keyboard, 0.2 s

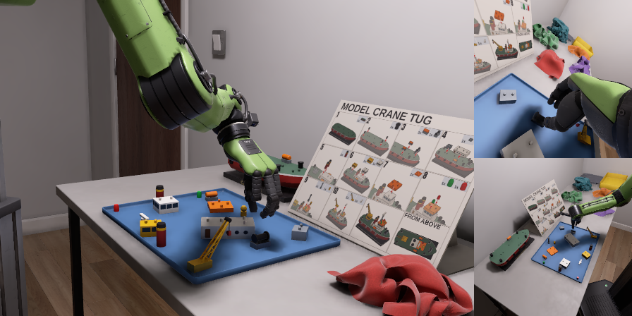R 53 315 972, 4 100 -2, 60 -4 -80, 26, tips 15 26 124, 24 67 125, 6 68 125, -10 40 66. Base. Camera 397, 1 22 98, 100 -2 0

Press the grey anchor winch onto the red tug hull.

> f1 w5 k1 B -3 0 -0.2
